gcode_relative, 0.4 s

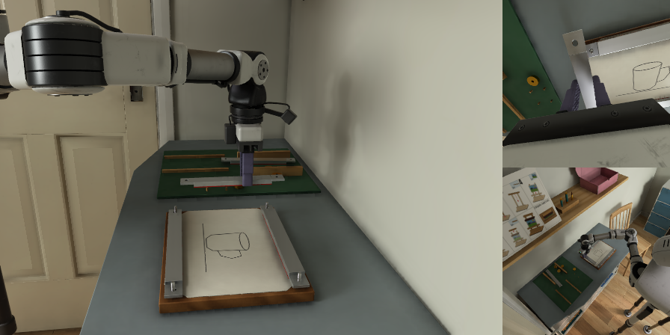R 737 -32 91, 1 0 -100, -1 -100 0, 25. Base. Camera 611 -831 402, 16 93 -34, 99 -16 2

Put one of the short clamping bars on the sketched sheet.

G91 G1 X-17.6 Y-15.8 Z-23.9 A-0.2 B0.6 C0.5 S13.3
